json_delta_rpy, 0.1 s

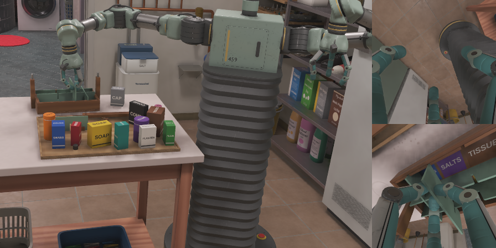R 116 -689 983, -7 10 -99, -51 -86 -5, 10, tips 0 -15 146, 7 4 145, -14 8 146. L 368 286 1214, 0 0 -100, 34 -94 0, 92, tips 0 53 146, 47 -27 147, -46 -27 147. Base. Camera 2045 -20 1648, -93 -9 -37, -13 99 8

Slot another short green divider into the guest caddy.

{"right": {"grip": 0.00}}
